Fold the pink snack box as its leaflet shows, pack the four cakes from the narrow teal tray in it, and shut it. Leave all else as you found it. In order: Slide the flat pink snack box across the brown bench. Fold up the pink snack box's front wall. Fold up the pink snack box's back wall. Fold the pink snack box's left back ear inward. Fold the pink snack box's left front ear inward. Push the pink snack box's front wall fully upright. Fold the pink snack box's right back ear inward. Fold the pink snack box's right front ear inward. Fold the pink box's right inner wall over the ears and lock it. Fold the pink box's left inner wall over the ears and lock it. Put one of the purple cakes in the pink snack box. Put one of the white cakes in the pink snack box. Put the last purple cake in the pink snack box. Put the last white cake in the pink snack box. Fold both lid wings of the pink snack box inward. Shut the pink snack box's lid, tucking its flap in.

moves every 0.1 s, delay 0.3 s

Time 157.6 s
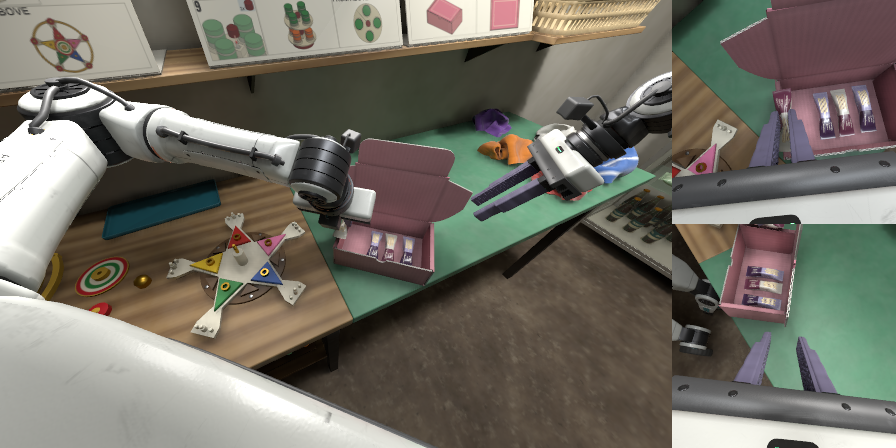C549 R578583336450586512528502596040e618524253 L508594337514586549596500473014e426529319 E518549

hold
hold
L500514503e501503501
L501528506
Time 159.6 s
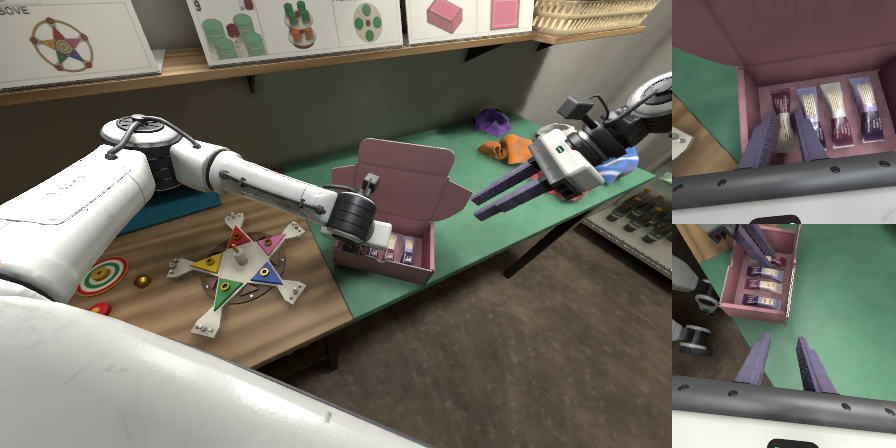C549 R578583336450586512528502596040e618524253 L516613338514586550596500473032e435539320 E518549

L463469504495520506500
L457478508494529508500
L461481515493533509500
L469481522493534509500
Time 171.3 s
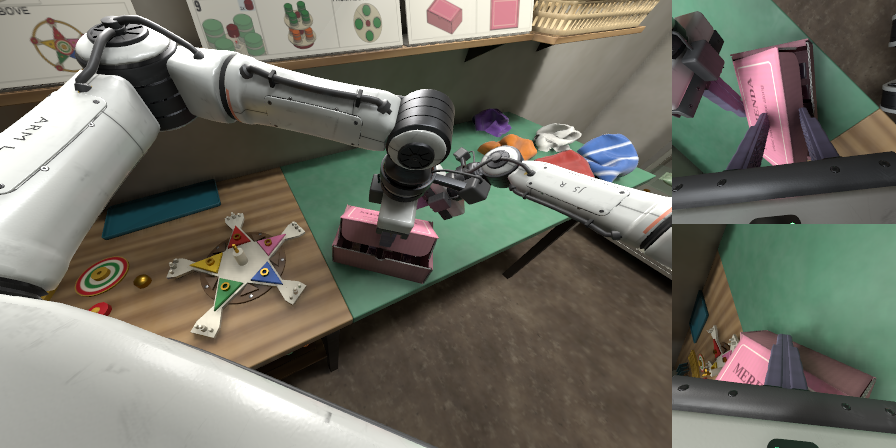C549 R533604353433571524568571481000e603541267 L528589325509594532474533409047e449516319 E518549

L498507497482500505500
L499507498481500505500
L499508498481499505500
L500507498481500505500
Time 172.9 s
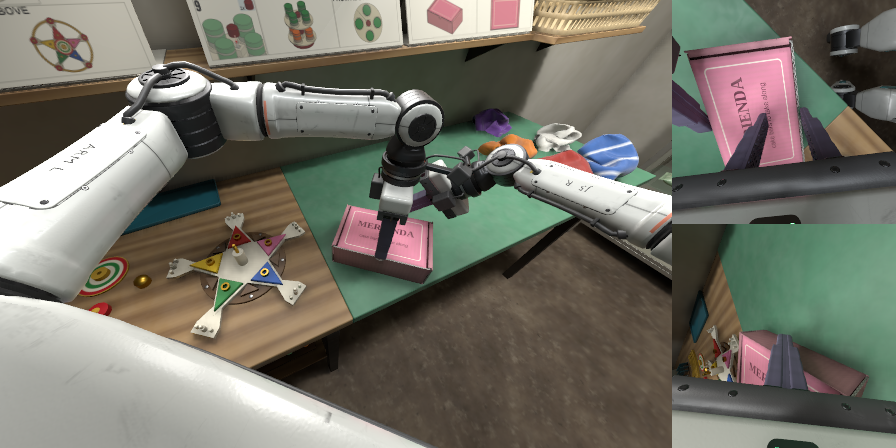C549 R537602353433571524568571481000e603541267 L526595322497600491473491404050e454526320 E518549

R541479483 L458484510503500499500
R540480478 L457487509506500499500
R537482474 L456490508508500499500
R537483472 L456492508508500498500e453496488
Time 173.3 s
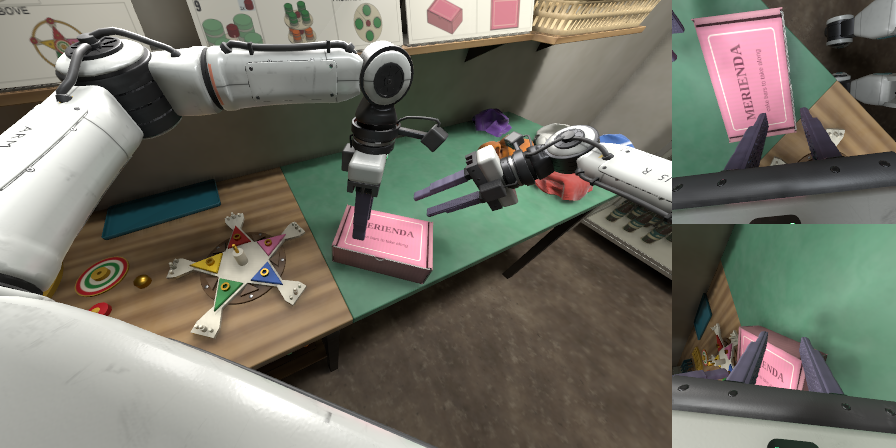C549 R554593350434571525568571481050e612536260 L514585325498600492473492404050e441519320 E518549

R536484472 L456492508508500498500e453496484
R525489480 L469494506505500499500
R510496492
L499500501500500501500
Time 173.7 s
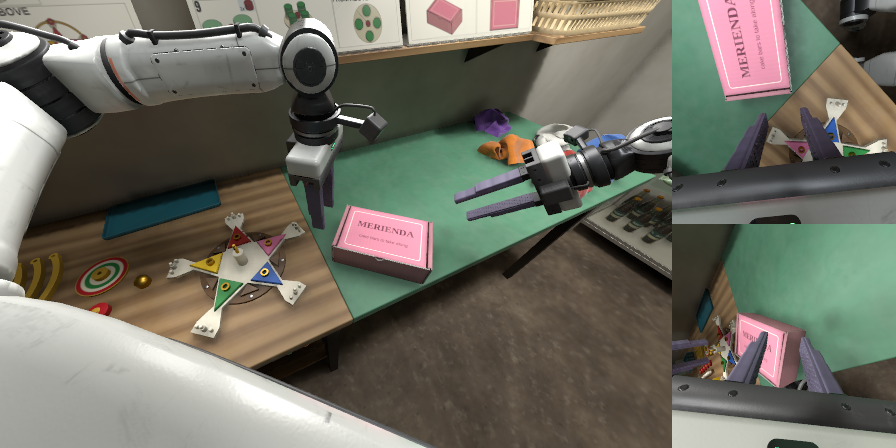C549 R574584338434571525568571481050e622533247 L492579329502600505473506404050e419517316 E518549

hold
R499500500
hold
hold
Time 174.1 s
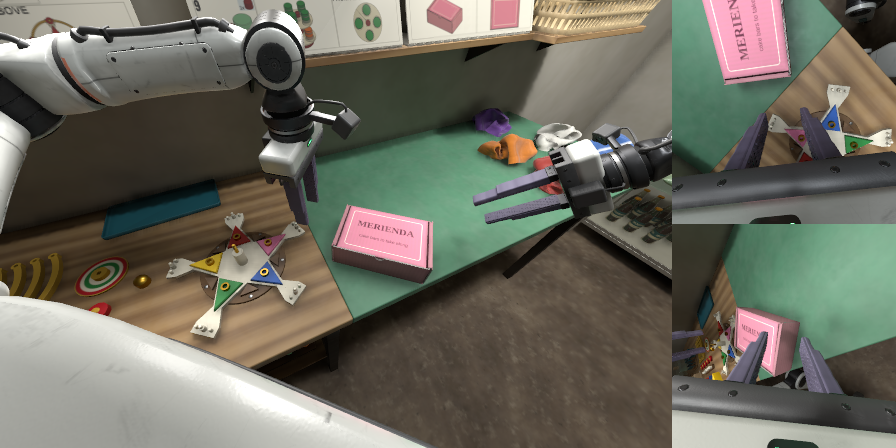C549 R578582334433571524568571481050e625531242 L486578330502600509473509404050e411517312 E518549

hold
hold
hold
hold
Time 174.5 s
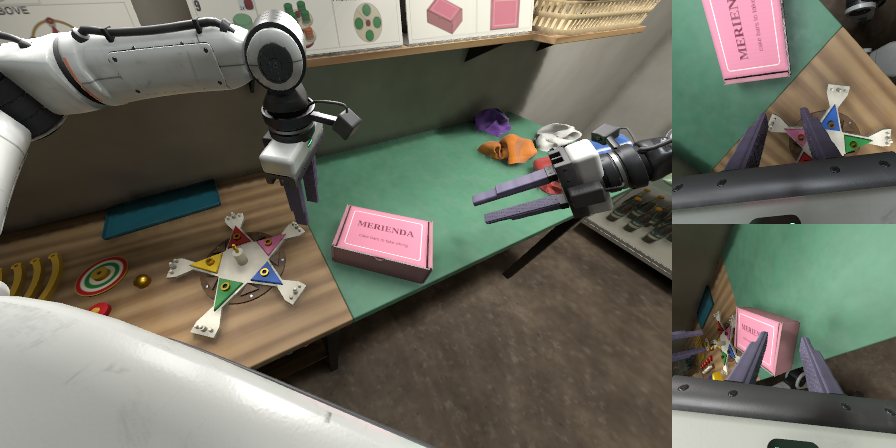C549 R578582334433571524568571481050e625531242 L486578330502600509473509404050e411517313 E518549

hold
hold
hold
hold
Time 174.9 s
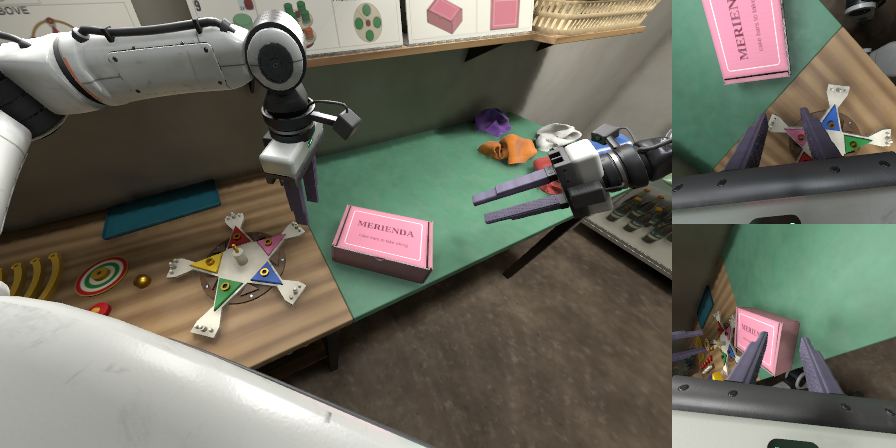C549 R578582334433571524568571481050e625531242 L486578330502600509473509404050e411517313 E518549

done
